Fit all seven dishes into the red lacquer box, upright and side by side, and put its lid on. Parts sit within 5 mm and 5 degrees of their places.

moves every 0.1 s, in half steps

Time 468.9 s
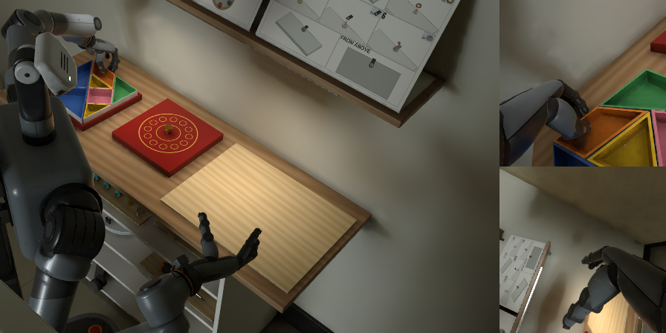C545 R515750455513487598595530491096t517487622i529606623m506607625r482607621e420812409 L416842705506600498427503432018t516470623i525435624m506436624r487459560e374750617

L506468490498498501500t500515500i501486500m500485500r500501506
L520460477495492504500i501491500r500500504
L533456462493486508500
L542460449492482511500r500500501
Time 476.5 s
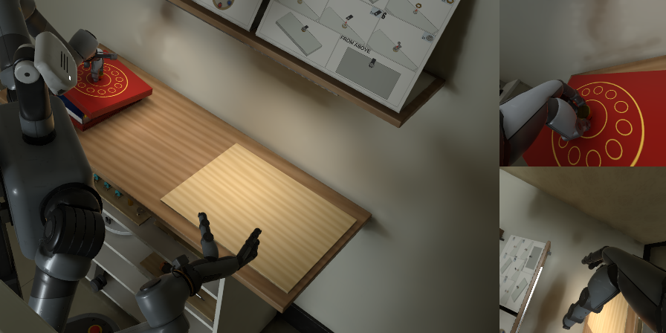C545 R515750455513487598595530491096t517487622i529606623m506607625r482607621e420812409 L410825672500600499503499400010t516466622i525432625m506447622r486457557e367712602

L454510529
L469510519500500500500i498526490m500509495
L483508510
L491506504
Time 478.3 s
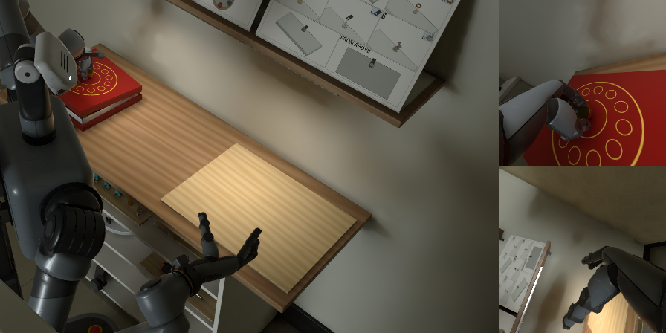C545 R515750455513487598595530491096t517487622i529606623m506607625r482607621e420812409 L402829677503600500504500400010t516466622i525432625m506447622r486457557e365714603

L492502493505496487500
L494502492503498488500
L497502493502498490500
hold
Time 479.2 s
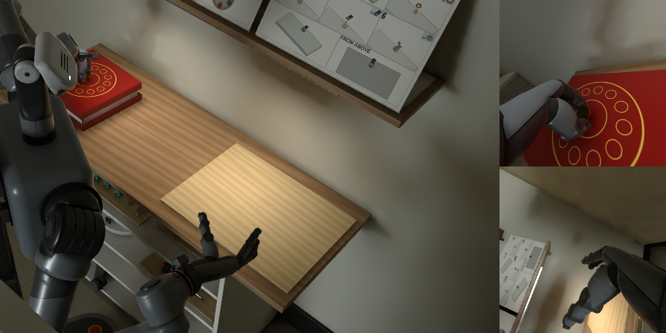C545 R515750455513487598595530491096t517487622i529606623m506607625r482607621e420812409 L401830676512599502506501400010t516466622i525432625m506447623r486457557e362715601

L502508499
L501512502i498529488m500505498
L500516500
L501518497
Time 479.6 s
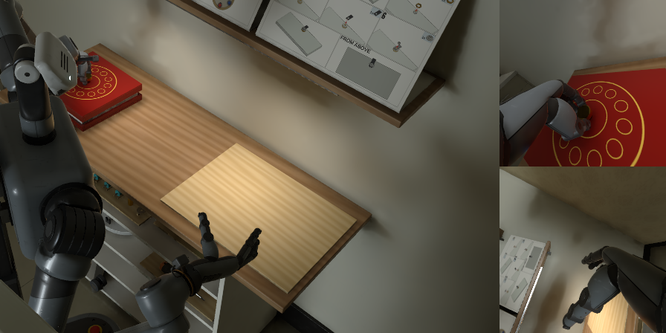C545 R515750455513487598595530491096t517487622i529606623m506607625r482607621e420812409 L401833676512599502506501400010t517466622i525432625m506448623r486457557e362718603

L499516498
L500512500
L500508500
L500504500
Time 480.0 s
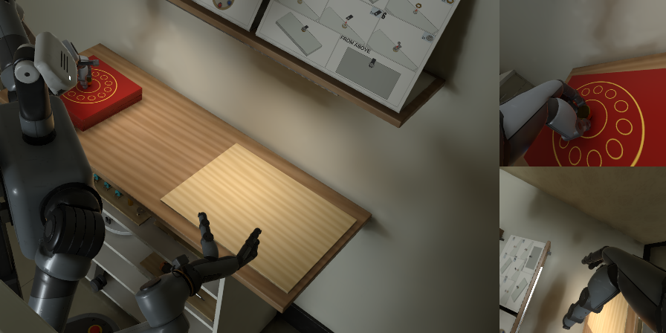C545 R515750455513487598595530491096t517487622i529606623m506607625r482607621e420812409 L401836676512599502506501400010t517466622i525432625m506448623r486457557e362720605

hold
Li497530487m500504499
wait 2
L499500498t504481493i499516495m500502499
Lt501500500i500501500m500501500
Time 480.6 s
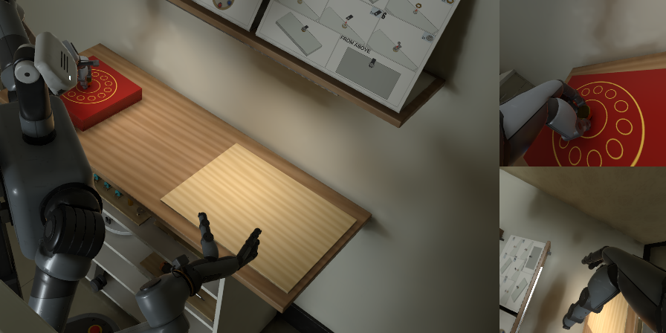C545 R515750455513487598595530491096t517487622i529606623m506607625r482607621e420812409 L401837676512599502506501400010t517466622i525432625m506448623r486457557e363720605

Lt500501500i500499500m500499500
Lt500502500i500499500m500498500
Lt500502500i500499500m500497500
Lt500503500i500498500m500497500
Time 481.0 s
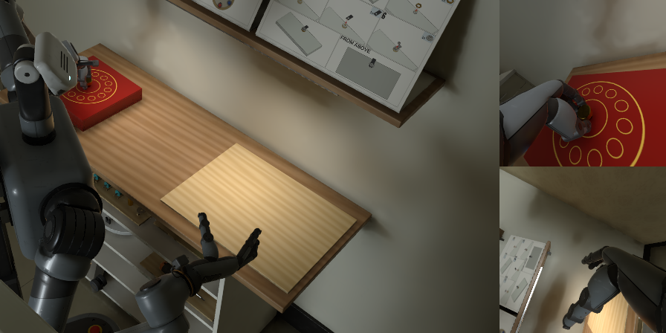C545 R515750455513486598595530491096t517487622i529606623m506607625r482607621e420812409 L401837675512599502506501400015t517468622i526429625m506445623r486457557e362720605

Lt500510501i501493500m500485501r500502504
Lt500518501i501486499m500478501r500502506
Lt500523500i501485499m500470500r500502507
Lt500520500i501493500m500475499r500501505
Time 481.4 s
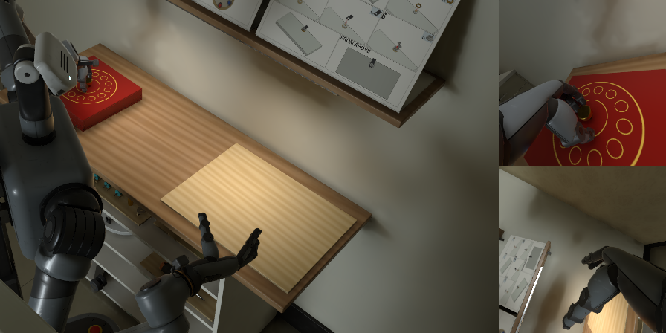C545 R515750455513486598595530491096t517487622i529606623m506607625r482607621e420812409 L401836676512599502506501400053t517486623i527414624m506418623r487459563e362720605

Lt500515499i500501500m500483499r500501504
Li500505500m500501501
Lt499504500i499505500m500509502
Lt499500500m500511501
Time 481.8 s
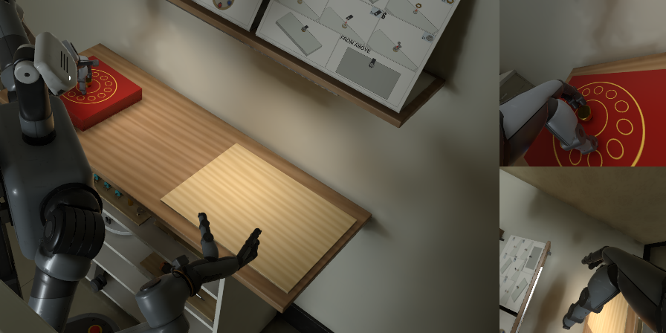C545 R515750455513486598595530491096t517487622i529606623m506607625r482607621e420812409 L401836676512599502506502400064t517497623i527419625m506414624r487460566e362720605

Lt500487501i500506500m500505500r500500499
Lt502467497i499515498m500511498r500500497
Lt504453489i498522495m500518495
Li499515497m500518496r500500497
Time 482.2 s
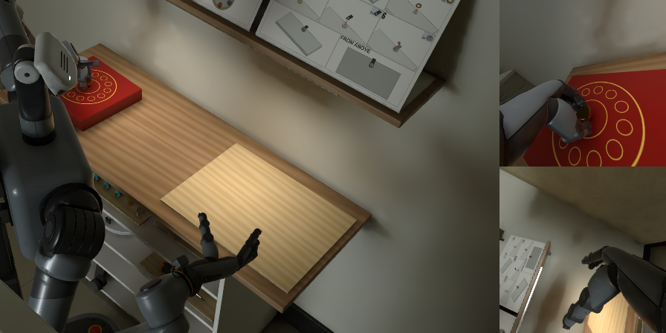C545 R515750455513486598595530491096t517487622i529606623m506607625r482607621e420812409 L401837675512599502506501400019t517466620i526430623m506430621r487460564e362720605

L501496502t499516503i501491502m500496503r500500503
L501488502t499526504i501488502m500487505
L502476499t500529503i501487501m500487503
L499466498t500511500i501495499
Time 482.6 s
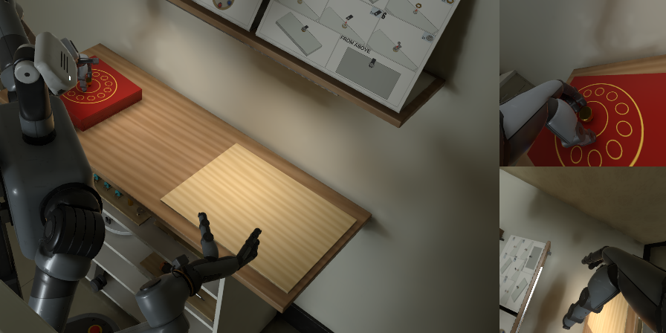C545 R515750455513487598595530491096t517487622i529606623m506607625r482607621e420812409 L401833675512599502506501400055t517491624i527417625m506421625r487460567e362719604

L503458496t500499500i500501500
L507452492t500495500i500503500
L520448482
L535450466
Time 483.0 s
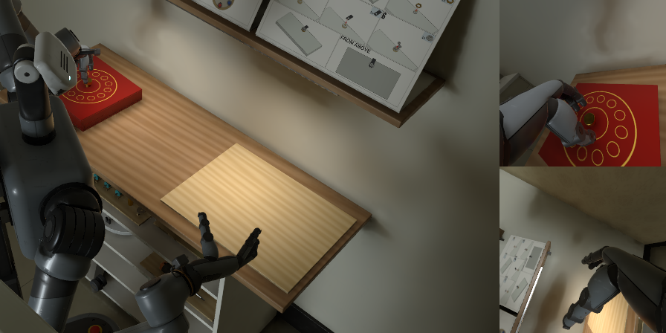C545 R515750455513487598595530491096t517487622i529606623m506607625r482607621e420812409 L404823673512599502506501400051t517487624i527420625m506420624r487460567e362711599

L550456447
L564462434
L568466430
L564470434e515472480
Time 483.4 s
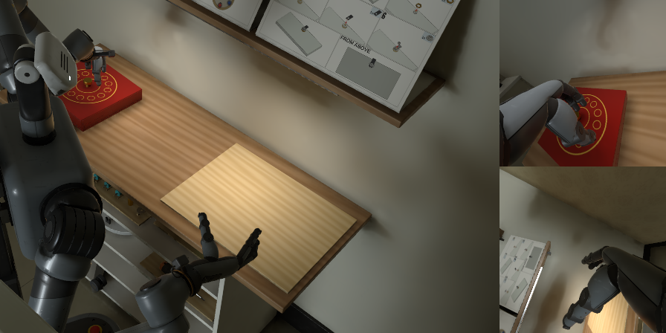C545 R515750455513486598595530491096t517487622i529606623m506607625r482607621e420812409 L417815659512599502506502400050t517487624i527420625m506420624r487460567e365703593

L548478448500500500500e514480487
L533486467e509488491
L518492482
hold
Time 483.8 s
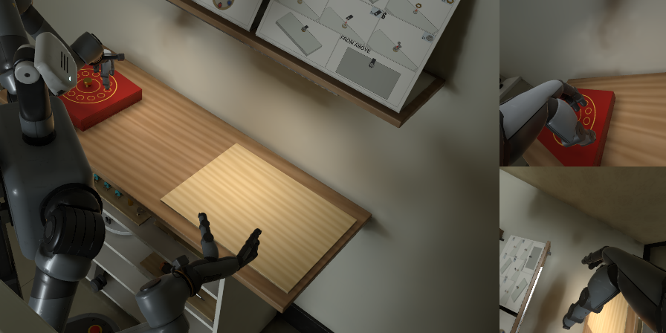C545 R515750455513486598595530491096t517487622i529606623m506607625r482607621e420812409 L424812652512599502506502400050t517487624i527420625m506420624r487460567e367700590

hold
hold
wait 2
L503502501
hold
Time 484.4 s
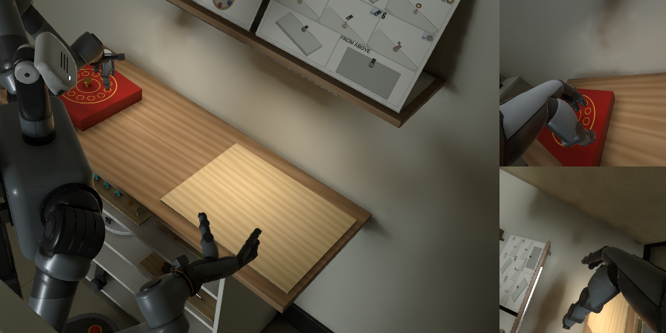C545 R515750455513486598595530491096t517487622i529606623m506607625r482607621e420812409 L424812652512599502506502400050t517487624i527420625m506420624r487460567e367700591

L500500500
hold
hold
hold
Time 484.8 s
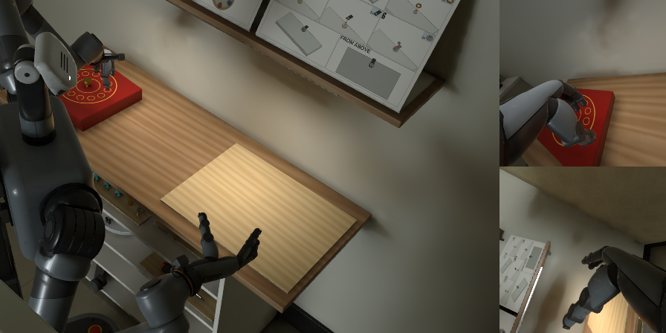C545 R515750455513486598595530491096t517487622i529606623m506607625r482607621e420812409 L424812652512599502506502400050t517487624i527420625m506420624r487460567e367700591

hold
hold
hold
hold
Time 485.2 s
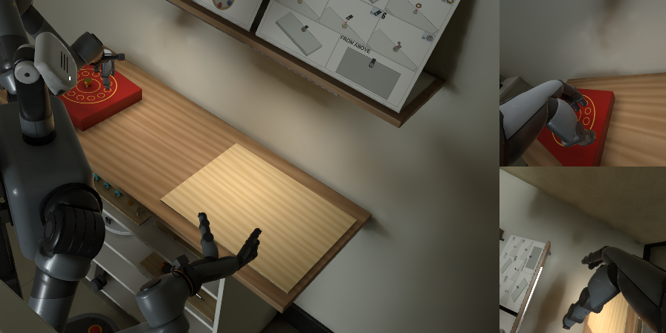C545 R515750455513486598595530491096t517487622i529606623m506607625r482607621e420812409 L424812652512599502506502400050t517487624i527420625m506420624r487460567e367700591

done
